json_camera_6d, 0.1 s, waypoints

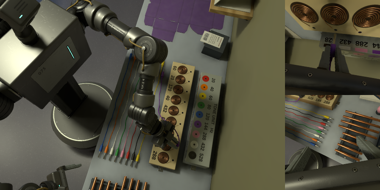R -234 332 867, 62 5 78, 35 87 -34, 110. L 152 226 1026, 65 58 49, 49 -81 32, 12. Base. Camera 1138, 0 -36 -93
{"right": {"position": [-0.234, 0.332, 0.867], "rotation": [0.700, -0.484, -0.526, 0.349, 0.874, -0.339], "gripper": 0.110}, "left": {"position": [0.152, 0.226, 1.026], "rotation": [-0.584, -0.035, 0.811, 0.490, -0.812, 0.318], "gripper": 0.012}, "base": [0.000, 0.000, 0.000]}

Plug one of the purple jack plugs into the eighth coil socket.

{"right": {"position": [-0.234, 0.333, 0.867], "rotation": [0.705, -0.470, -0.532, 0.338, 0.881, -0.330], "gripper": 0.110}, "left": {"position": [0.152, 0.227, 1.029], "rotation": [-0.584, -0.035, 0.811, 0.490, -0.812, 0.318], "gripper": 0.000}, "base": [0.000, 0.000, 0.000]}
